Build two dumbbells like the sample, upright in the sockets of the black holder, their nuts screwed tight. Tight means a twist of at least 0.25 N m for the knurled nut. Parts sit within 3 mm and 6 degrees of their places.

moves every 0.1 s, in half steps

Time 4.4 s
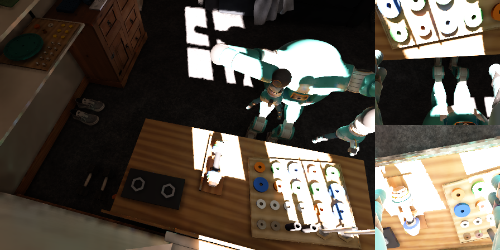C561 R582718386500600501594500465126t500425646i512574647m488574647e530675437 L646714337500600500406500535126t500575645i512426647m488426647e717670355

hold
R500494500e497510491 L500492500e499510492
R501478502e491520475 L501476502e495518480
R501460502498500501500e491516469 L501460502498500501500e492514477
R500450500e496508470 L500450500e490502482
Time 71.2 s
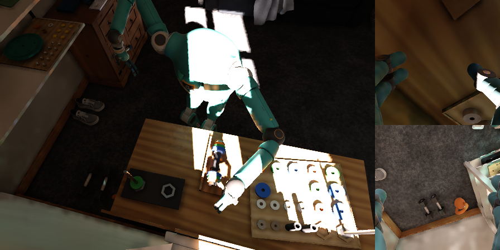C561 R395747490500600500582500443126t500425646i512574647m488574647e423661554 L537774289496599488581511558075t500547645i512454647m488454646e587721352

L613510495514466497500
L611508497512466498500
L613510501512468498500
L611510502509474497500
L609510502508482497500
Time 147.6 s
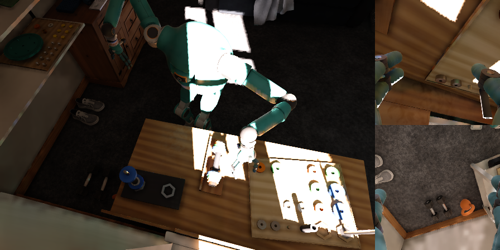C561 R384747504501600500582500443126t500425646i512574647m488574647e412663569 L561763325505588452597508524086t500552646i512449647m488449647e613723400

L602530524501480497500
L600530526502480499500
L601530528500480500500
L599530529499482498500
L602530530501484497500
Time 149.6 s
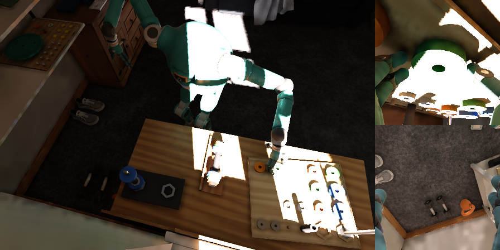C561 R384747504500600501582500443126t500425646i512574647m488574647e412663569 L609786335516588455589507546070t500544646i512456647m488456647e622735434

hold
L500500500502500499500
Li500498500
hold
Lt500496500i500504500m500504500
Lt500488500i500512500m500512500
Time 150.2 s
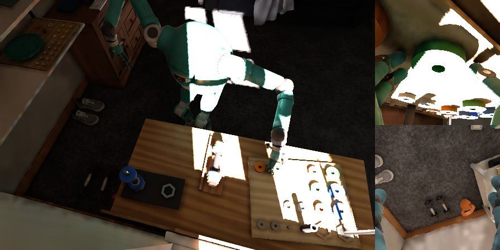C561 R384747504500600501582500443126t500425646i512574647m488574647e412663569 L609786336517588456589506546076t500548646i512454647m488454647e622734433

Lm500512500
Lt500489500i500511500m500511500
Lt500497499i500501499m500501499
Lt500488497i500508498m500506498
Lt500478494i500515497m500513497
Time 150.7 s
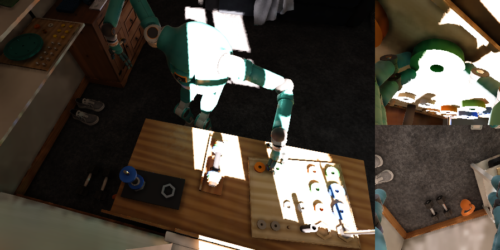C561 R384747504500600501582500443126t500425646i512574647m488574647e412663569 L609786336517588456589506546056t500538645i512463646m488466646e622734433

Lt500477495i500517497m500514498
Lt500474493i500524495m500517497
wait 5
L498498501
L497480499
L492460496
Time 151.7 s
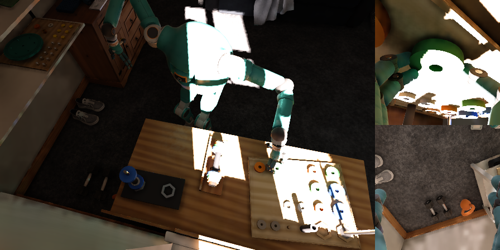C561 R384747504500600501582500443126t500425646i512574647m488574647e412663569 L609785336517588456589506546053t500536645i512463647m488468646e622734433

L468440488498502501500
L440432481500504500500e498484458
L421436473500508500500
L410448468500510500500
L406458467500514500500
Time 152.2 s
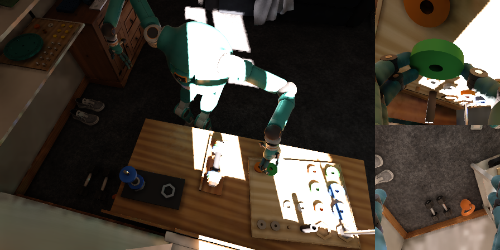C561 R384747504500600501582500443126t500425646i512574647m488574647e412663569 L592770330514588455591506541053t500536645i512463647m488468646e621729421

L404460468498518501500
L403462470498520501500
L403462470500520500500
L402464473500520500500
L402464473499518503500
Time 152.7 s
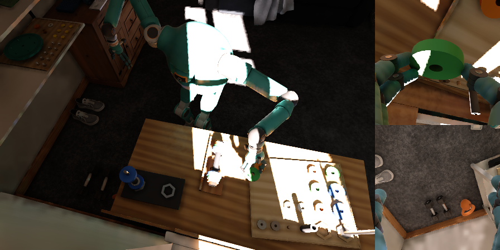C561 R384747504500600501582500443126t500425646i512574647m488574647e412662569 L566760322506588453597506524053t500536645i512463647m488468646e614721402

L402462475499520503500
L400462475499520503500
L399464478500520500500
L400462480500520500500
L403462483499520503500e447476446
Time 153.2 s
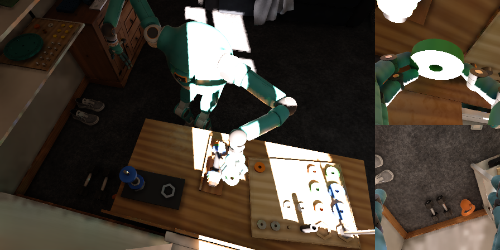C561 R384747504500600501582500443126t500425646i512574647m488574647e412662569 L538750315498588452600506506053t500536645i512463647m488468646e602708384

L406464486499518503500e444506450
L404464487499518503500
L399462489498520501500
L396460492498522501500
L396460494499520503500
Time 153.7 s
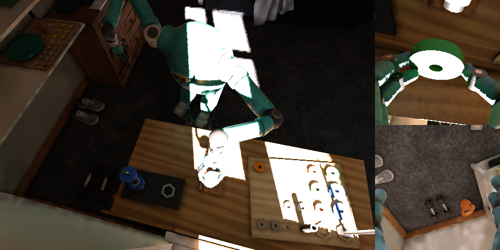C561 R384747504500600501582500443126t500425646i512574647m488574647e412662569 L512741312489587453599507489053t500536645i512463647m488468646e583712370

L397460496499520503500
L396460498498520501500
L399460501498520501500
L398462504498520501500
L400462505498518501500
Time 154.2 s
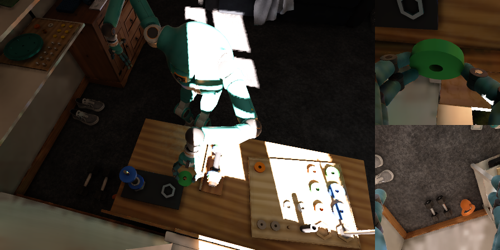C561 R384747504500600501582500443126t500425646i512574647m488574647e412662569 L483731311480587455595507470053t500536645i512463647m488468646e558713360

L399462508499518503500
L397462508499520503500
L400462510498520501500
L400462512498520501500
L401462513498520501500
